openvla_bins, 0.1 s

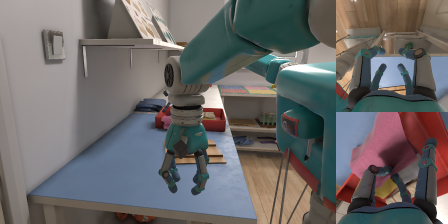R 59 2 1207, -1 97 23, 18 -23 96, 0, tips 0 -9 121, 84 0 118, 0 5 119, -76 0 122. L 35 141 469, 0 97 24, -82 14 -56, 43, tips 0 29 123, 28 0 123, 0 -28 123, -28 0 123. Base. Camera 371, 0 -97 -24

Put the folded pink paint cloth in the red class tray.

128 128 131 128 128 128 0 128 128 128 128 128 128 128 128 128 128 128 128 128 128 128 128 128 128 89 128 128 128 128 128 128 128 128 128 128 128 128 128 128 128
